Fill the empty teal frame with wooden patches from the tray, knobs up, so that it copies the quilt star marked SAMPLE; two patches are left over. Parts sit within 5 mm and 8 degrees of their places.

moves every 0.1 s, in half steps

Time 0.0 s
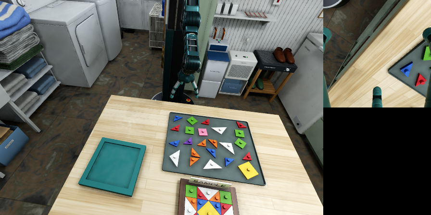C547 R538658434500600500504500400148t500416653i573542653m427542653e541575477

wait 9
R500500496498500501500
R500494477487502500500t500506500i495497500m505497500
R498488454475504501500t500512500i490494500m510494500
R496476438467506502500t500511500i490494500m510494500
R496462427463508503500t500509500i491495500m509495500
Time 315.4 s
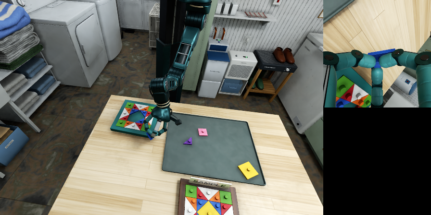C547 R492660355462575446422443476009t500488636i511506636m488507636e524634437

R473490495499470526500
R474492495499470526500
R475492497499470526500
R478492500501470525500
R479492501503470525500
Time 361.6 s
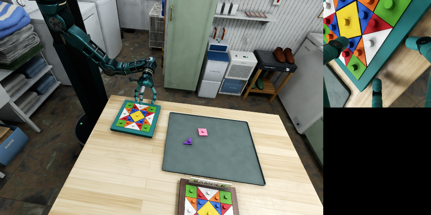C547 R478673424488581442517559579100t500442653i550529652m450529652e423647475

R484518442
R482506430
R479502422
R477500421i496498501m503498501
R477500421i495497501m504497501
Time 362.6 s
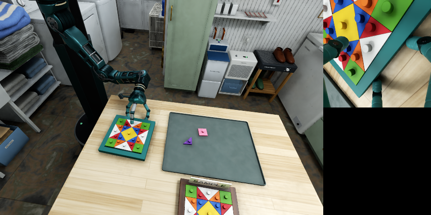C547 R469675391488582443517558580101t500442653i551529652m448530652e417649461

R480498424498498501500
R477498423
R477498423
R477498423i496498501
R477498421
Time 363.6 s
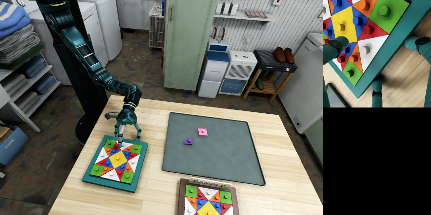C547 R459675357489582443516558580099t500442653i549528653m450529653e416643444

R492494473
R496490495
R500470504
R501450504i501500500
R503430501i502501500m501499500
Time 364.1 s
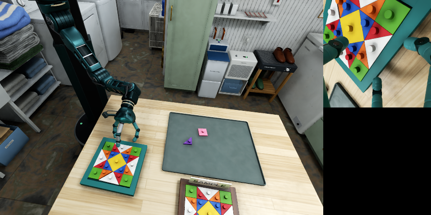C547 R459668356488581443516558580096t500442653i548528653m453527653e416643443

R500428500m499501500
R500450500i502501500m497502500
hold
hold
hold
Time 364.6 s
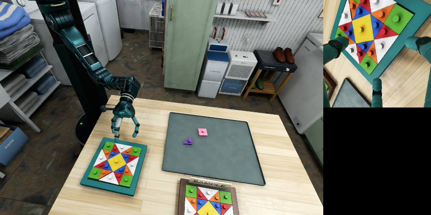C547 R459659356488581443516559580099t500442653i550529653m450529653e418641442

R497486497506504498500
R493472494513508495500
R493466492525510493500
R492472495533508492500
R491470499537506490500
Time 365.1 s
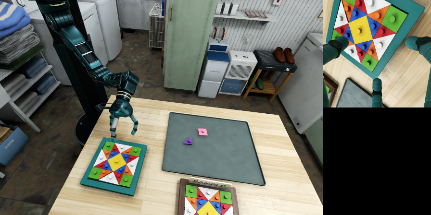C547 R457653355490591459523542588099t500442653i550529653m450529653e421634435

R491470505537502490500
R492466512538498492500
R490462519538496492500
R486458526538494492500
R482460532533492492500
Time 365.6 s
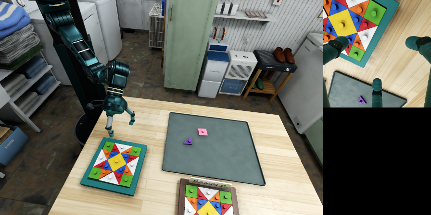C547 R455644361497600490523510597099t500442653i550529653m450529653e421624425

R479470534526492495500
R482480530516494496500
R488492519
hold
hold
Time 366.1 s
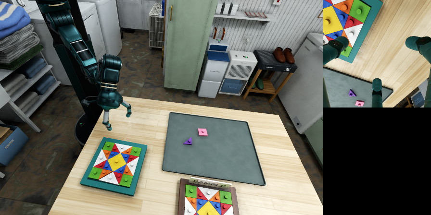C547 R452641366500600500520500598099t500442653i550529653m450529653e420623423

hold
R523498510500490500500t500505500i496498500m504498500
R552498525500482500500t500511500i491495500m509495500
R580500542500474500500t500511500i490494500m509495500
R594502552500468500500t500511497i490494498m510494497
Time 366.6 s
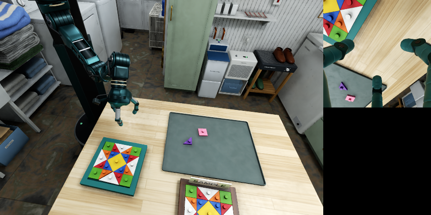C547 R463641372500600500506500600080t500452653i542524653m458524653e424621426

R600500561500464500500t500511491i490494491m510494490
R597498566500466500500t500511488i490494488m510494488
R594500569500466500500t500512487i489494486m510494487
R591504572501466497500t500511492i490494491m510494492
R588512576501466497500i491495496m509495496
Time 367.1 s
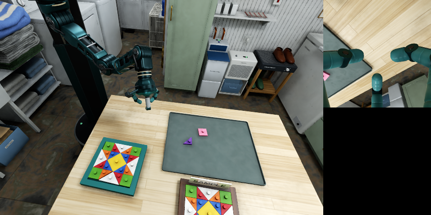C547 R488641389500600500475500597043t500471637i526515637m474515638e435617436

R583522578499468498500i492495499m508495499
R572538573500470500500t500502499i495497499m505497499
R559550565500474500500t500503499i495497499m505497499
R537554542499484498500t500505500
R517546522t500503500i498499499m502499499
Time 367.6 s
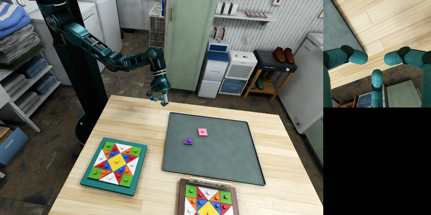C547 R503652405499600500455500590027t500476636i518510636m482510636e439618446

R504528505501498497500t500506497i493496495m507496495
Rt500503500i500500501m500500501
Rt500503498i496498498m504497498
Rt500500502i503502503m497502503
B499500499
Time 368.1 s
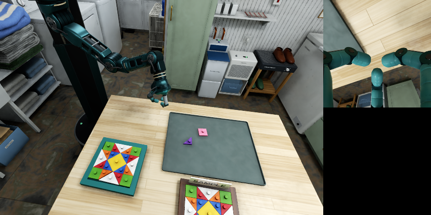C547 R503655405500600500455500589020t500480636i515509635m485509635e439620446

B493500492
B480500480
B465501465
R494494507 B452502453
R494492507 B443503444
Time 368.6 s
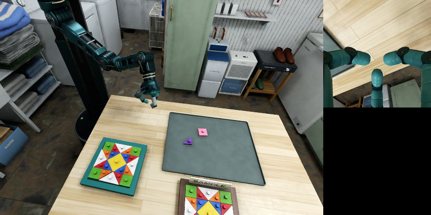C547 R487655404500600500465500594024t500480637i517510637m483510637e430620451

B437503439
R500500500 B436503437
B439503439
B446503445
B456502456
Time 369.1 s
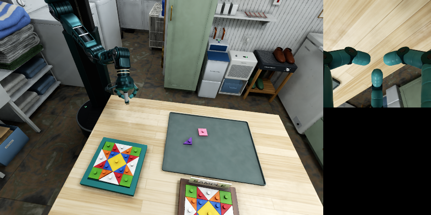C547 R456654410501600500486500599024t500480637i517510637m483510637e410620468

B469501470
R505504496 B484500485
B501500491
B518500483
B534499466
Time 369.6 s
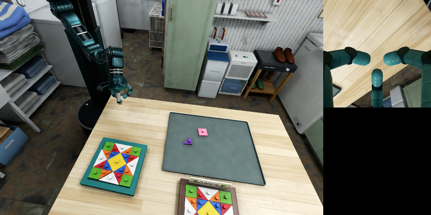C547 R448654406500600499492501600024t500480637i517510637m483510637e405620470

R496504491 B547498450
B556497441
R495502493 B561497438
B560497439
B555497444
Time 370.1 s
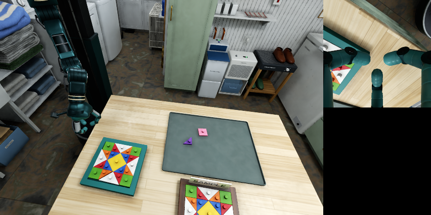C547 R414655359500600500513500599024t500480637i517510637m483510637e387620433

B545498453
R500496506 B532499468
B516499485
R505496509 B510499502
B518500521
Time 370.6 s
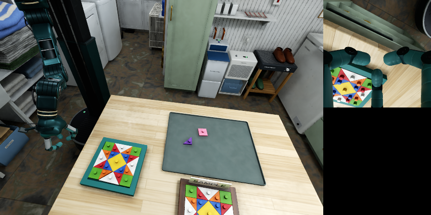C547 R400654344501600500520500598024t500480637i517510637m483510637e375620416

B534501537
R501506491 B548502550
R500510487 B557502557
B561503560
B558503559
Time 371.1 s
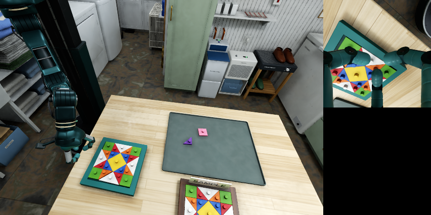C547 R424655330501600500501500600024t500480637i517510637m483510637e384620399

B551502552
B539501539
B524501524
hold
R496494506
